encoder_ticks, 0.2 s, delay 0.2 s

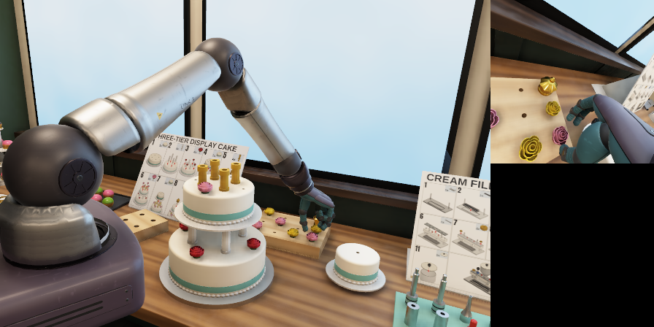R joints -17 67 -5 66 -45 21 71, 735 131 887, 0 -1 -100, 96 -27 0, 40, tips 15 19 124, 24 74 125, 6 74 125, -10 40 66, -21 39 60. Torso joints 783. Base. Camera -14 -501 1343, 59 76 -28, 80 -60 4
1851,2814,1995,2795,1532,2287,2859,40,15,19,124,24,74,125,6,74,125,-10,40,66,-21,39,60,783,0,0,2048

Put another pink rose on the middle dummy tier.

1841,2839,1982,2783,1532,2276,2876,40,15,19,124,24,74,125,6,74,125,-10,40,66,-21,39,60,783,0,0,2048
